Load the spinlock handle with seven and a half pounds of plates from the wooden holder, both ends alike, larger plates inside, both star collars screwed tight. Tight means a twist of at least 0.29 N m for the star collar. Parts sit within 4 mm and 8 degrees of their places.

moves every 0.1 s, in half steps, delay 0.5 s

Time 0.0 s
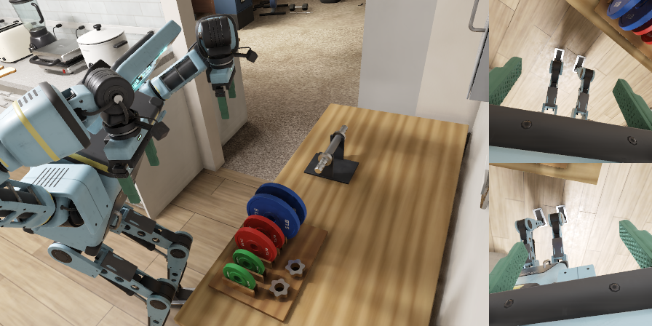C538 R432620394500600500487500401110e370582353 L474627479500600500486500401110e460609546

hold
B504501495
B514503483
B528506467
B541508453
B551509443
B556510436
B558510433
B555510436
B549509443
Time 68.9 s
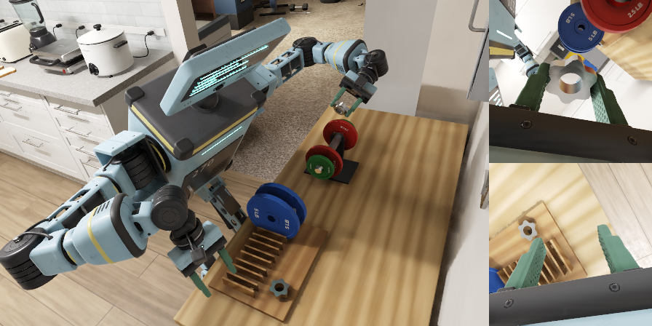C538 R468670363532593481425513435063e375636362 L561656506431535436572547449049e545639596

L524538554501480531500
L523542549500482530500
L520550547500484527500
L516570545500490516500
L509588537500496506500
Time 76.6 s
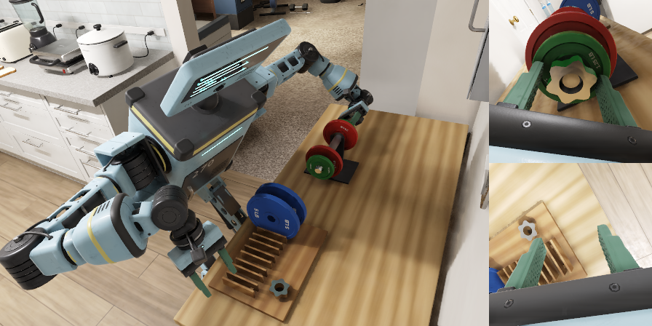C538 R468670363532593481425513435063e375636362 L574695535449500414437568538063e543647597

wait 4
L501500499477500459500
L501500499452500419500
Re499500499 L501500499446500406500e496506504
L501498499445500405500
L501498499445502405500
L501498499445502405500
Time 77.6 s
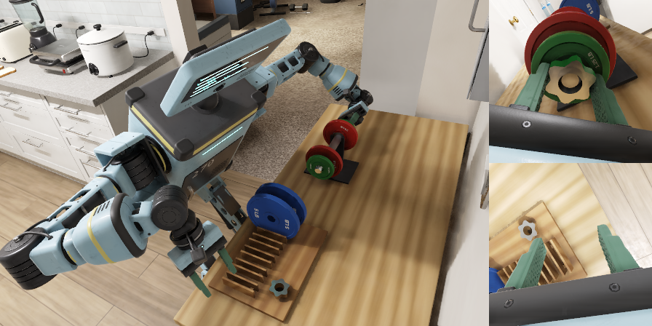C538 R468670363532593481425513435063e375636362 L573695535449500414440572536049e543647597

L501498499445502405500
Re499500499 L501498499443502403500e496508504
L501498499443502403500
L501498499443502406500
L500498500443502406500
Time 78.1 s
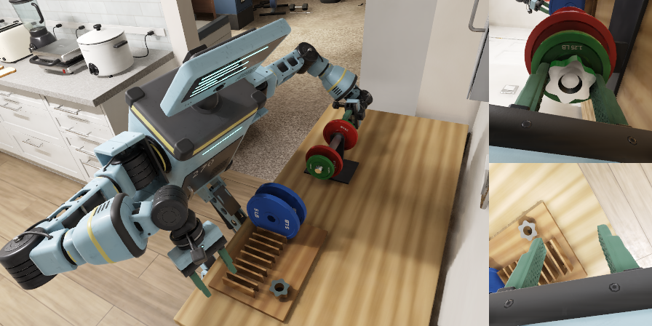C538 R468670363532593481425513435063e375636362 L573696535449500414521597488049e543648597

L500496500443502406500
L499498499445502405500e496508501
L499498499446504409500
L500498500455504422500
L500498500465502440514
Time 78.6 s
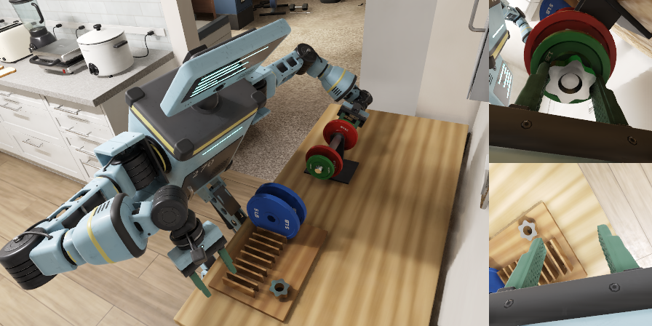C538 R468670363532593481425513435063e375636362 L573696535449501414583527451049e542649598

L500498500481502466500e496506501
L499500501495502488500
hold
L500500500504500507500
L500500500523500541500
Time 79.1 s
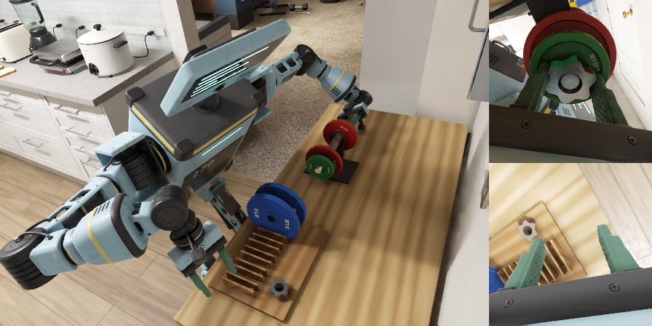C538 R468670362532593481425513435063e375636362 L573695534450500414568438461050e541650599

L500500500544500576500
L499502499554500591500
L499502499554500594500
L500500500554498594500
L500500500555498593500e499498499
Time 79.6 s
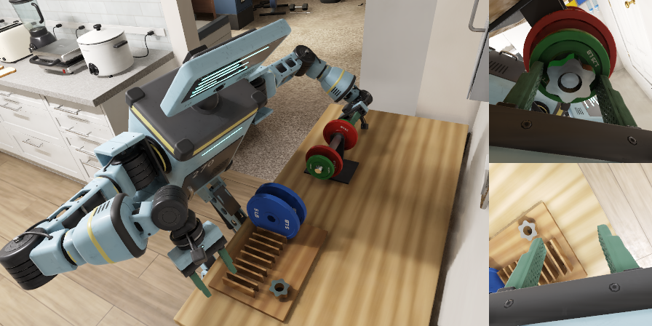C538 R468670363532593481425513435063e375636362 L573695534449500414565434462063e540651599

L500500500554500594500
L500500500554498594500
L500502500557498594500
L500500500555500595500
L500500500554500594500e500502497
